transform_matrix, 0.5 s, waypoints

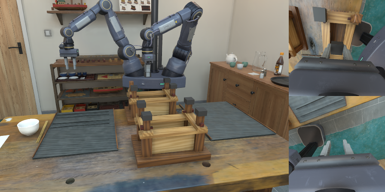R 248 -554 280, 0 0 -100, -1 -100 0, 40. L 390 -46 275, 0 0 -100, -98 -19 0, 37. Base. Camera 1590 -26 562, -94 -3 -34, -3 100 0
right matrix: 1.000 -0.007 0.004 0.248 -0.007 -1.000 0.001 -0.554 0.004 -0.001 -1.000 0.280; gripper: 0.040
left matrix: 0.195 -0.981 0.003 0.390 -0.981 -0.195 0.002 -0.046 -0.001 -0.004 -1.000 0.275; gripper: 0.037
base: 0.000 0.000 0.000

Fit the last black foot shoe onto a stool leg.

right matrix: 1.000 -0.002 -0.001 0.249 -0.002 -1.000 0.002 -0.553 -0.001 -0.002 -1.000 0.281
left matrix: 0.204 -0.979 0.001 0.343 -0.979 -0.204 0.001 -0.145 -0.001 -0.001 -1.000 0.253; gripper: 0.027
